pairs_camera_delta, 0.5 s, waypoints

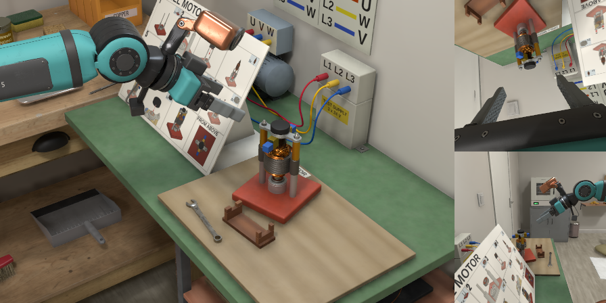R -3 -89 1185, 75 31 59, -38 -52 76, 90. Camera 853, 0 -83 -56

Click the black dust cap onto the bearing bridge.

position x=-3 y=+0 z=-1 rotation rx=-0.1 ry=+0.0 rz=+0.0
